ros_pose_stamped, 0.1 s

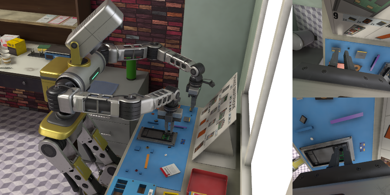R 466 33 40, 0 0 -100, 100 1 0, 14. L 551 271 55, 0 0 -100, -8 -100 0, 17. Base. Camera 658 -1200 994, -21 82 -53, 97 26 2
right_pose: {position: {x: 0.4659, y: 0.0330, z: 0.0403}, orientation: {x: 0.702, y: 0.712, z: 0.001, w: 0.001}}
right_gripper: {position: 0.0136}
left_pose: {position: {x: 0.5507, y: 0.2707, z: 0.0551}, orientation: {x: 0.999, y: -0.041, z: 0.001, w: 0.001}}
left_gripper: {position: 0.0174}
base: {forward: 0.0000, left: 0.0000, turn_left: 0.000}

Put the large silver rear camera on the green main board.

right_pose: {position: {x: 0.4657, y: 0.0326, z: 0.0349}, orientation: {x: 0.704, y: 0.710, z: 0.001, w: 0.001}}
right_gripper: {position: 0.0120}
left_pose: {position: {x: 0.5507, y: 0.2706, z: 0.0552}, orientation: {x: 0.999, y: -0.041, z: 0.001, w: 0.001}}
base: {forward: -0.0001, left: 0.0000, turn_left: 0.000}
